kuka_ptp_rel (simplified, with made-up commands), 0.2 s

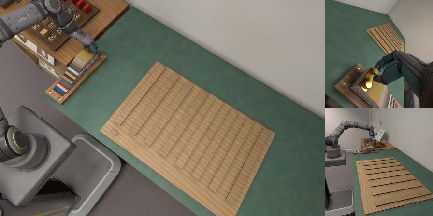R joints -56 50 -55 75 3 77 97, 528 83 945, 0 0 -100, 6 -100 0, 15, tips 5 25 103, 17 52 105, 4 52 105. Torso joints 511. Base. Camera 246 -458 1702, 30 17 -94, 58 -82 4

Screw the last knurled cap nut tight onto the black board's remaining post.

PTP_REL {A1 -4.13, A2 -7.12, A3 0.10, A4 10.31, A5 -5.19, A6 -13.86, A7 -10.65}
GRIP(21.6)
SET_thumb({thumb_x 4.6, thumb_y -0.3, thumb_z 1.0})
SET_index({index_x 0.9, index_y 2.1, index_z 1.0})
